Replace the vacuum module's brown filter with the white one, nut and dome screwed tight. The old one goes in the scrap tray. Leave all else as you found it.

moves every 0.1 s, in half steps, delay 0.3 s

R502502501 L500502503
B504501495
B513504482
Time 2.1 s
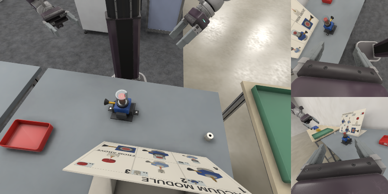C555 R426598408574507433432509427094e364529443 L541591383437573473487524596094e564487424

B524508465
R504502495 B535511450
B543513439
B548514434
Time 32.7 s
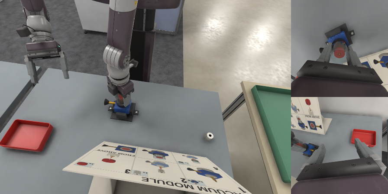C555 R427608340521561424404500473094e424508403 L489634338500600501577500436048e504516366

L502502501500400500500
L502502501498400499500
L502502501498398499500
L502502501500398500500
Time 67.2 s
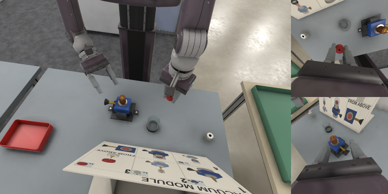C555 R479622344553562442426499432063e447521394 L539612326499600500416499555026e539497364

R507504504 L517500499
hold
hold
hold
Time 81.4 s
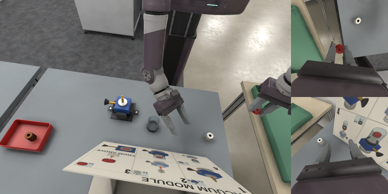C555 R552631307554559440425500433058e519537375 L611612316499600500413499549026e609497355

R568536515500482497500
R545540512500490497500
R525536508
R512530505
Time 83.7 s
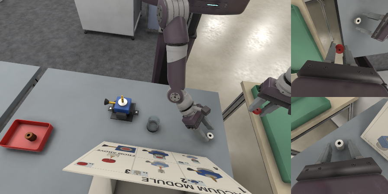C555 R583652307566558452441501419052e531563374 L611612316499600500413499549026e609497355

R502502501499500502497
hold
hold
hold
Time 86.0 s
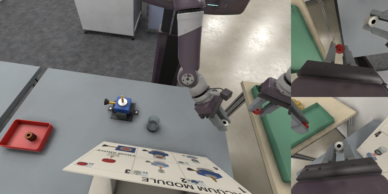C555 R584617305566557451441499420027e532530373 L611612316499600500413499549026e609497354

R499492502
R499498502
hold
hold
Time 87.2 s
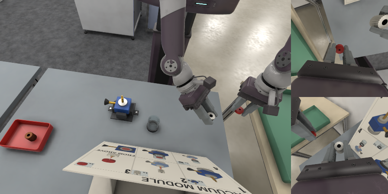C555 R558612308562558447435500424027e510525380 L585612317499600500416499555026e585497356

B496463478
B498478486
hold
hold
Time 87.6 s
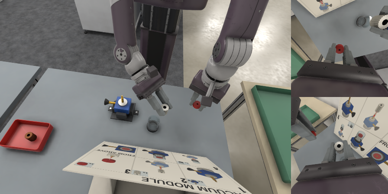C555 R524612315558557442429500429027e485525390 L552611321500600500421500562026e558497359

hold
hold
hold
hold
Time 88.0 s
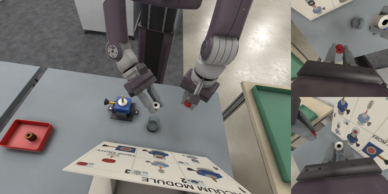C555 R523612315557558441428500430027e483525391 L551612320499600500422499562026e555497359

hold
hold
hold
hold
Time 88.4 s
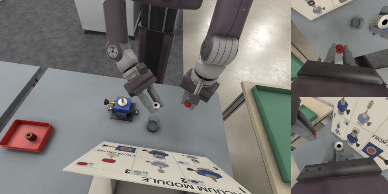C555 R522612315557557441428500430027e483525391 L550611321499600500422499563026e555497359

R483502517500502500500
R466504531500504500500
R449508546500508500500
R437512557500510500500
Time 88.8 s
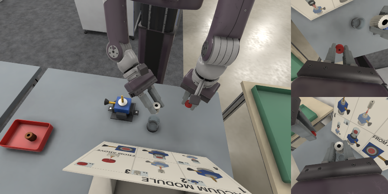C555 R522612316557558441428500430027e482524391 L551612320499600500422499562026e555497359

R428514565500510500500
R425514568500512500500
R424514569500512500500
R425514568500512500500
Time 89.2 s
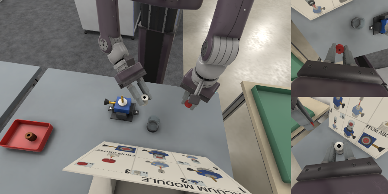C555 R509614327553558437424499435027e476521397 L551612321499600500422499562026e555497359

R429514563501510498500
R437512557501508498500
R447510547500508500500
R457510539500508500500
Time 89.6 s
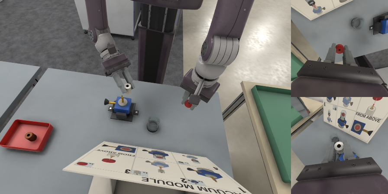C555 R493616340547558433419500442027e467519403 L551611321499600500422499562026e555497359

R469508531500506500500
R478506523
R488504514
R496502505
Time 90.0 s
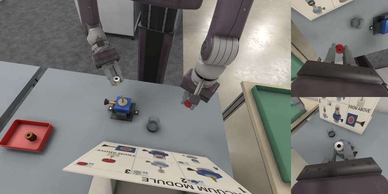C555 R484618349544557431416500446027e461519407 L550611321499600500422499563026e555497359

hold
hold
hold
R509498486
R520494470
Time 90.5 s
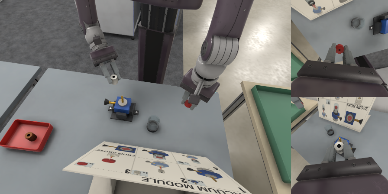C555 R482618350544558431416500446027e460519407 L550612321499600500422499563026e555497359

R531490453
R535492446
R530510455
R522528471
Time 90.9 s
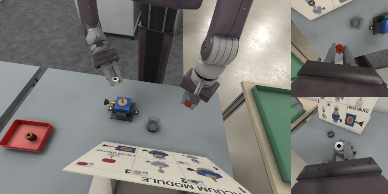C555 R486617344544558431416500446027e464519405 L550611321499600500422499563026e555497359

R509534486
R501530498
R497524503
R499518504
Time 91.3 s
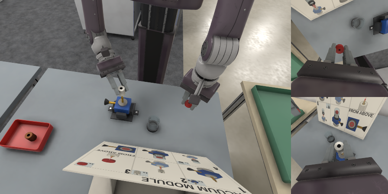C555 R491621336544558431416500446027e467524401 L551612321499600500422499563026e555497359

hold
hold
hold
hold
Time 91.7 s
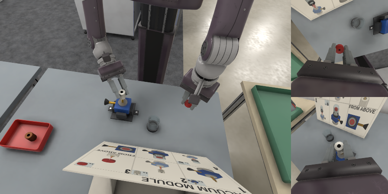C555 R491624336544558431416500446027e467527401 L551611321499600500422499562026e555497359

hold
R497504503
R496504505
R497508503
R499514502
hold
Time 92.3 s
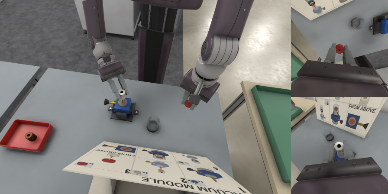C555 R490625337544558431416500446027e467527401 L551612321499600500422499563026e555497359

hold
hold
hold
R500520503
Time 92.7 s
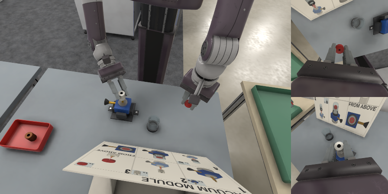C555 R490626337544558431416500446027e467529400 L551612321499600500422499563026e555497359

R500538503
R499538502
R497528503
R499516504
hold
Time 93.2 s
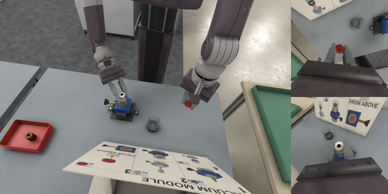C555 R491631337544558431416500446027e467534400 L551611321499600500422499563026e555497359

hold
hold
R500502503500500500525
hold
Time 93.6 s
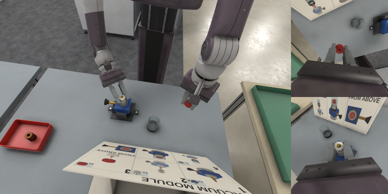C555 R490634337544557431415500447027e467536399 L551611321499600500422499563026e555497359

hold
hold
R497498503 L496500505
R490486515 L481502507500504500500
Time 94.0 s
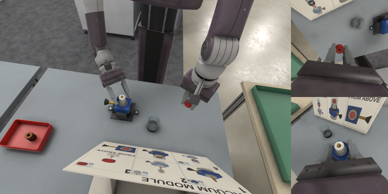C555 R490634337544558431415500447052e467536400 L551612321499600500422499563026e555497359

R481474529 L460504513500506500500
R461462540500504500500 L435506521500510500500
R439456545500508500503 L417508527500512500500
R415464539500516500500 L406508528499514502500
R400478529500526500503e447468516 L402510530499514502500e468500510
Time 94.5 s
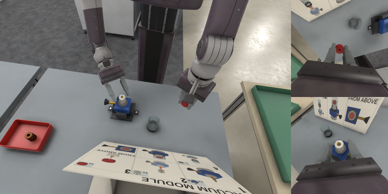C555 R488630341543558431415500447052e464530402 L545612322499600500424499565026e550497360

R393486522500530500500 L402510530499516502500
R392488519500530500500 L402512530500516500500
R397490518500528500500 L402512530502514501500
R405490517500526500503 L405508530500514503500
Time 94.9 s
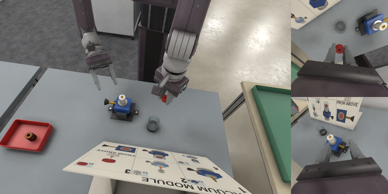C555 R466622348531558424408500462058e453522407 L522614328500600500432500574026e537499363

R419492516500522500500 L414508527500514503500
R434492513499518502500 L425508524499512502500
R451494509499514502500 L436508520499510502500
R466496506502510501500 L449506517502508501500
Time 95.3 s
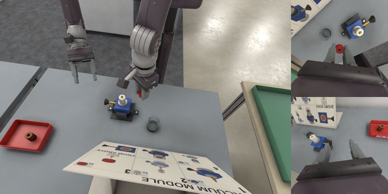C555 R448620351519558420403501478061e444520412 L504616333500600500440500580026e524502368

R483500504 L464504512502506501500
R496502502500502500500 L478504508
L489502504499502502500
hold
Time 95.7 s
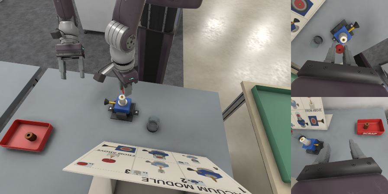C555 R438619353511558419401500486061e441519414 L490617337500600501446499584026e517506371

hold
hold
hold
hold
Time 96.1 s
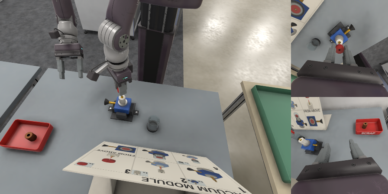C555 R438619353511558419401500486061e441519414 L489617338499600500447500585026e516506371

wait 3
R504500501 L504500501
hold
L503502500
hold
hold
L503512503
L503524503
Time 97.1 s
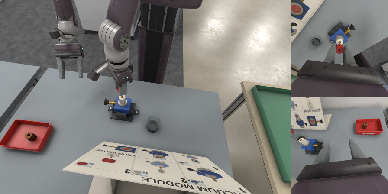C555 R438619353511558419401500486061e441519414 L489617337499600500447500585026e517506371

L503534503
L502536501
L502534501
L502528501
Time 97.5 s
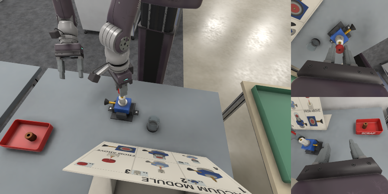C555 R438619353511558419401500486061e441519414 L489620337499600500447500585026e516510370

L503520503
L503514503
hold
hold
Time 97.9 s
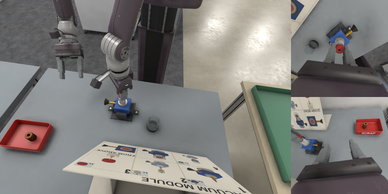C555 R438619353511558419401500486061e441519414 L489627338500600500447500585026e515515370

hold
L504502501500544500500
L504504501500588500500
L504504501500608500500
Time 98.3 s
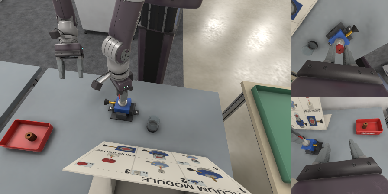C555 R438619353511558419401500486061e441519414 L489628338499600500447500584026e515515370

L504504501500610500500
L504504501500610500500
L504504501500608500500
L504504501500608500500
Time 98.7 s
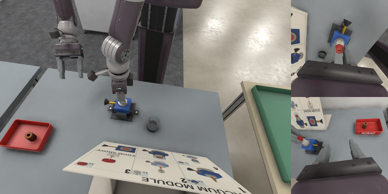C555 R438619353511557419401500486061e441519414 L489628338499600501515499599026e515515369

L504504501500608500500
L503504500500610500500
L503504500500610500500
L503504500500608500500
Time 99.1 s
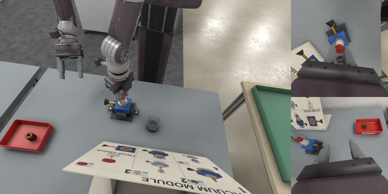C555 R438619353511558419401500486061e441519414 L489628338500600501587499550026e515515370

L503504500500608500500
L503504500500610500500
L503504500500610500500
L503504500500608500500
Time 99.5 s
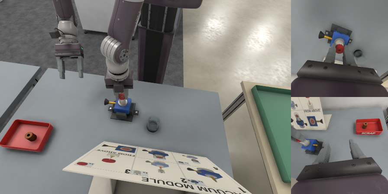C555 R438619353511557419401500486061e441519413 L489628338501600500596499473026e515516370

L503504500500608500500
L503504500500608500500
L503504500500610500500
L503504500500610500500
